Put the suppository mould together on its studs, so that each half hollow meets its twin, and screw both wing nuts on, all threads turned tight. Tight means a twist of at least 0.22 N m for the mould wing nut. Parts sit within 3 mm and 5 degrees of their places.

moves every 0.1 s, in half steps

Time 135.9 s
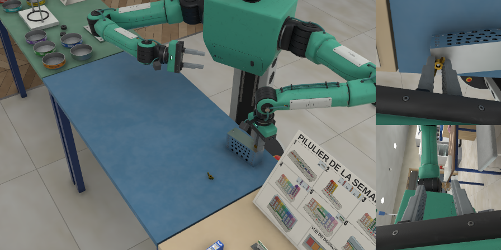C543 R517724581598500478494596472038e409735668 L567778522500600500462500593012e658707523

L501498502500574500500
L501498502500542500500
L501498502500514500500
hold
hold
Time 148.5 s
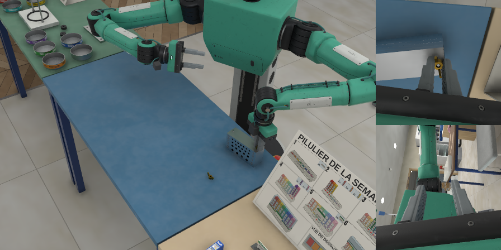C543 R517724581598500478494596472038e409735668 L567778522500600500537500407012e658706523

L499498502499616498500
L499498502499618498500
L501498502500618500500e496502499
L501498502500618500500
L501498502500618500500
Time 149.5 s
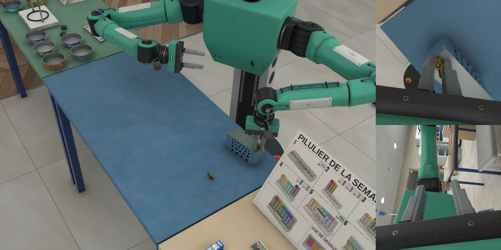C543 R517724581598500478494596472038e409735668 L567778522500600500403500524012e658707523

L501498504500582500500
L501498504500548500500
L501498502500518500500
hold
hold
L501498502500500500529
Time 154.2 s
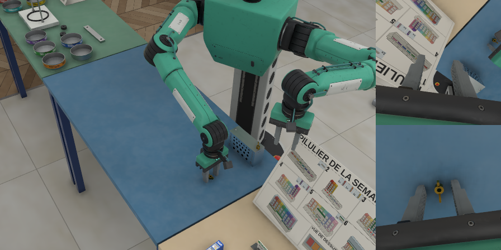C543 R524797503499600500424500435039e478711579 L575727474500600500410500544041e651690524

R499502502500500500461
hold
hold
hold
hold
hold
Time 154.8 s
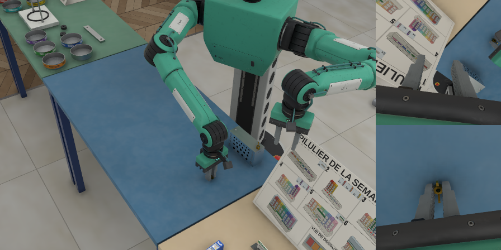C543 R524797503500600500424500435012e478711579 L575727474500600500410500544041e651690524

R499490504500492500500
R502478508500478500500
R513464521498450501500
R523456535498422501500e487474506
R529456542500406500500e488474508
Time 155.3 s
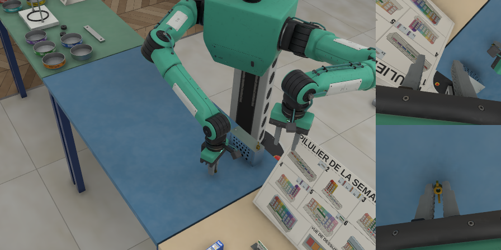C543 R527791507499600499453499412012e475707580 L575727474500600500410500544041e651690524

R531458547502398499500e486478508
R534462551502396499500
R534462551502396499500
R534464553502396499500
R534466553500396500500
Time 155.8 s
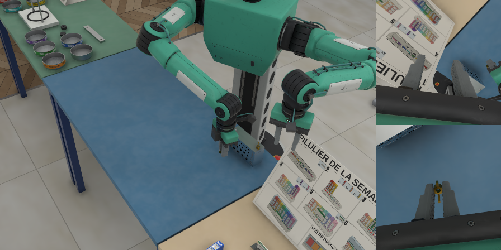C543 R536780520500600500547500412012e471701583 L575727474500600500410500544041e652690524

R534468553500396500500
R537468554502396499500e499490502
R537472556502396499500
R537476556500396500500
R534482553500400500500
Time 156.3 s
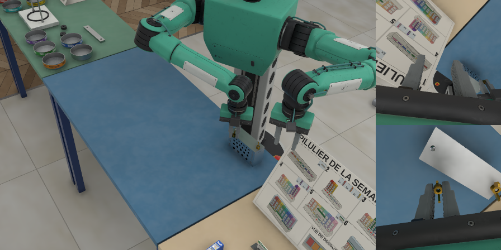C543 R546773534500600500600500491012e469699584 L575727474500600500410500544041e652690524

R531490549500410500500
R523500535500434500500
R512508519500458500500
R505508509502480499500
hold
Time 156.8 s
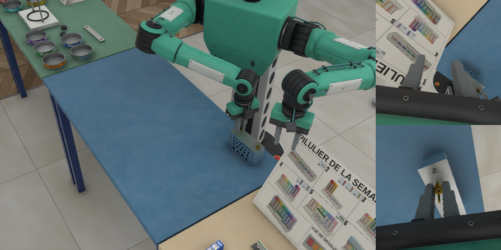C543 R552773541500600500590500544012e470701583 L575727474500600500410500544041e651690524

R499498502500500500500
hold
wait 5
R492498515
R483500526498500501500e482492509
R482500530
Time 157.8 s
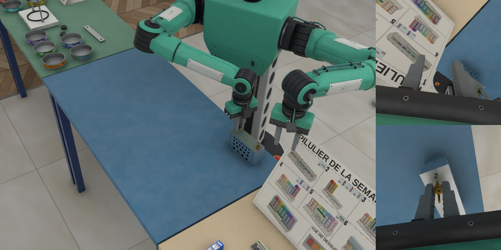C543 R550773544500600500590500544012e467700584 L575727474500600500410500544041e651690524

R483498528
R491502517
R496506507
R499506502
R499506502
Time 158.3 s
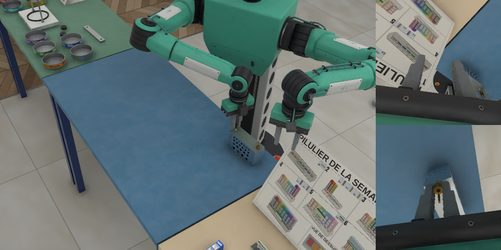C543 R548775547500600500590500544012e465700586 L575727474500600500410500544041e651690524

R499506502
R499504502
R501504502
R501504502
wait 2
R501500504
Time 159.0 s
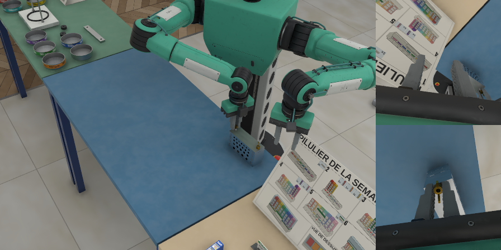C543 R548776547500600500590500544012e465700585 L575727474500600500410500544041e651690524

R499498502
hold
hold
R501498502
R502498501
R501498504
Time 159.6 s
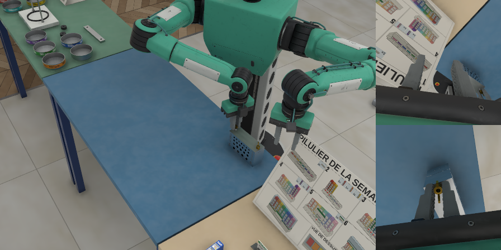C543 R548776547500600500590500544012e465700585 L575727474500600500410500544041e651690524

R500498506
R497498505
R497498503
hold
R501500502
R501504502
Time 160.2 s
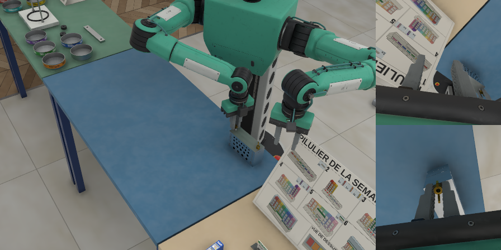C543 R548776547500600500590500544012e465700585 L575727474500600500410500544041e651690524

hold
R499506502 L499498502
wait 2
R499500502
R499498502
R498498501
R498498499
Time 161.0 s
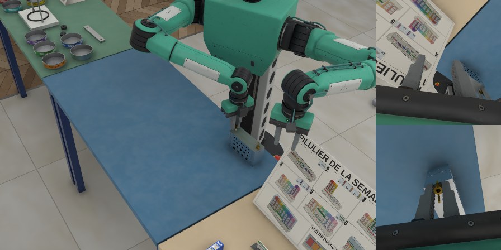C543 R547776547500600500590500544012e465700585 L575727474500600500410500544041e651690523

R501498502
R503498503
R504498505
R500498508
R496498507
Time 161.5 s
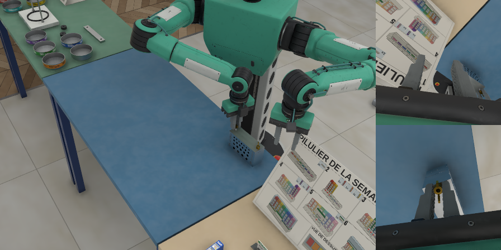C543 R548776548500600500590500544012e465700585 L575727474500600500410500544041e651690524

R495498504
R498500501
R500502500
R500502500
R500504500
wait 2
R500496500
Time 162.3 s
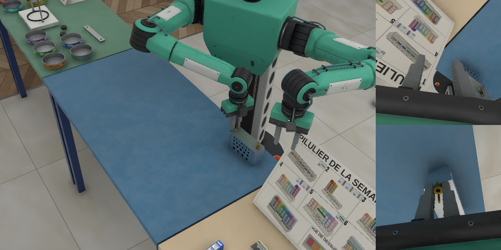C543 R547776548500600500590500544012e465701585 L575727475500600500410500544041e651690523

R502490499
R503490497
R505492496
R504496499
R501500502
